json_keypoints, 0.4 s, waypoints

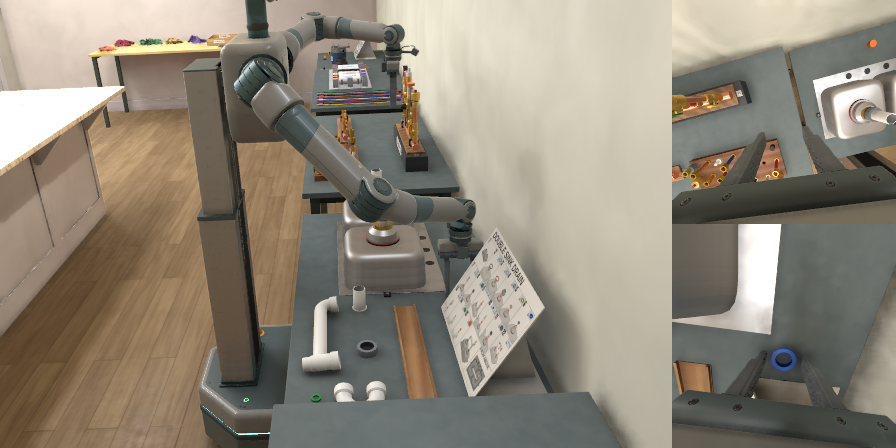R 630 -286 21, 0 -16 -99, 100 -1 0, 63. L 505 500 427, 0 0 -100, -11 -99 0, 67. Base. Camera 278 -1848 984, -1 91 -42, 100 -1 -4
{"right": {"points": [630.0, -267.1, 139.2, 588.2, -285.2, 20.6, 671.7, -286.5, 20.8]}, "left": {"points": [505.0, 500.5, 546.7, 499.9, 457.2, 426.8, 509.5, 543.3, 426.6]}, "base": [0.0, 0.0, 0.000]}

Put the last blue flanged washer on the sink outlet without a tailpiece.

{"right": {"points": [629.6, -267.5, 139.5, 603.1, -286.0, 21.0, 655.6, -286.8, 21.0]}, "base": [0.0, -0.2, 0.000]}
